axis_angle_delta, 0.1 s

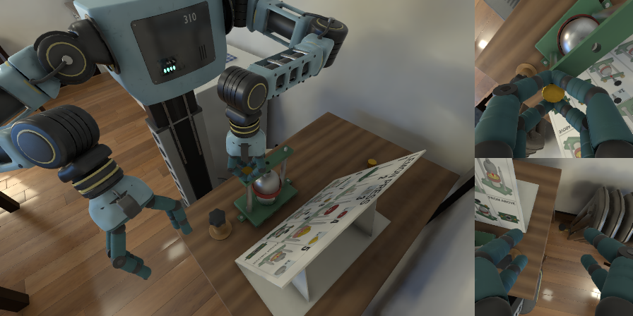R 445 -278 260, 49 10 -86, 20 -98 0, 69, tips 19 -43 131, 19 42 131, -19 43 131, -19 -42 131. L 390 -35 204, 0 0 -100, 70 72 0, 0, tips 19 2 130, 19 -7 131, -19 -5 130, -19 5 130. Base. Camera 655 -251 620, -56 40 -73, 64 76 -7

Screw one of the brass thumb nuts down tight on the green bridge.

right position: 0.0 0.0 0.0; rotation: -0.99 0.11 -0.03 0.1; gripper: 6.9; thumb: 0.0 0.0 0.0; index: 0.0 0.1 0.0; middle: 0.0 0.0 0.0; ring: 0.0 -0.1 0.0
left position: -0.1 0.0 0.0; rotation: 0.00 0.00 -1.00 35.5; thumb: -0.1 -2.5 -1.8; index: 0.0 3.9 -3.1; middle: 0.0 3.7 -3.0; ring: 0.0 -3.7 -3.1
